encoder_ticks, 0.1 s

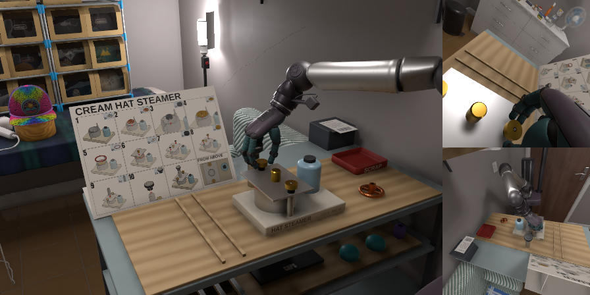R joints 33 49 62 71 -9 65 -64, 607 112 128, -1 -1 -100, 19 98 -1, 32, tips 15 24 124, 24 70 125, 6 70 126, -10 41 63, -21 39 59. Torso joints 592. Base. Camera -161 690 586, 79 -47 -40, -52 -85 -2
2420,2604,2751,2851,1944,2782,1317,32,15,24,124,24,70,125,6,70,126,-10,41,63,-21,39,59,592,0,0,2048

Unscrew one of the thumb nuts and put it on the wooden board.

2427,2446,2651,3023,1965,2514,1648,31,15,24,124,24,70,125,6,70,125,-10,41,65,-21,39,60,592,0,0,2048
